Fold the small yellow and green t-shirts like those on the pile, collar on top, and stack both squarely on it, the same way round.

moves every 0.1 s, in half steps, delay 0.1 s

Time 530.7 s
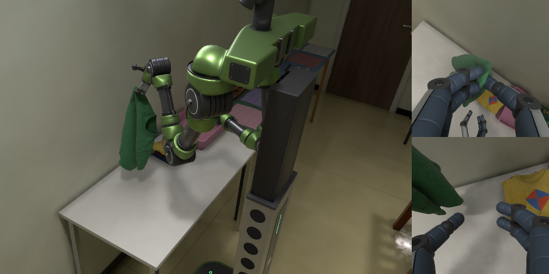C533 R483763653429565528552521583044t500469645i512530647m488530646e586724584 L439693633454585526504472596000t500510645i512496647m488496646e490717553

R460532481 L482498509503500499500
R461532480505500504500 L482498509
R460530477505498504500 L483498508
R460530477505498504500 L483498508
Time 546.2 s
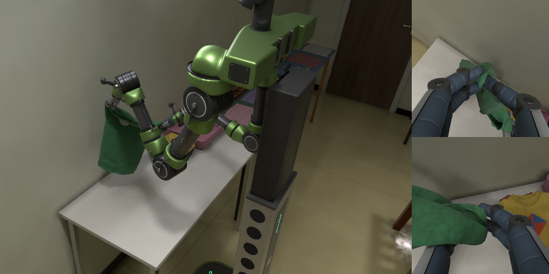C533 R464757665437569536557509582000t500495646i512505648m488505647e573728602 L413699606454585527505472596000t500510645i512496647m488496646e482720537

R488424516495502491500 L484508459
R487426514494502493500 L485508462
R485426513494500493500 L486508465
R483426512496500494500 L487508467
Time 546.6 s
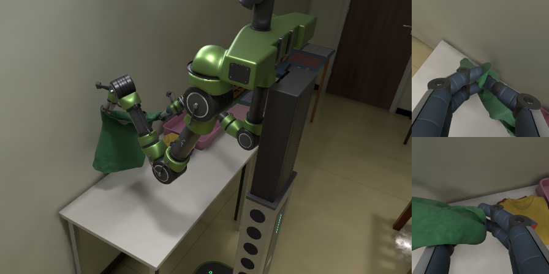C533 R462745668441573535558509581000t500495646i512505648m488505647e567729607 L410700599454585527505472596000t500510645i512496647m488496646e482721533

R483426512496500494500 L488508470
R484428510496502494500 L489508471
R484428510496502494500 L490506473
R485426508496502494500 L490506473
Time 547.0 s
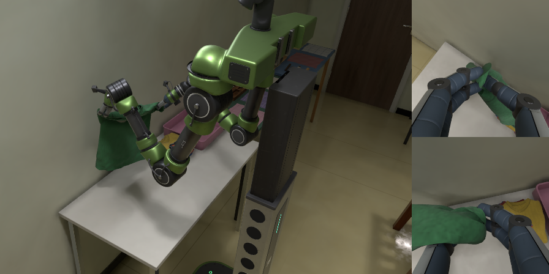C533 R459733670444576533558508581000t500495646i512505648m488505647e560728614 L407702594454585527505472596000t500510645i512496646m488496646e482722530

R486424507495500496500 L491506476
R487424505495500496500 L491506476
R487424500495502496500 L493506477
R486426498495502496500 L492504479
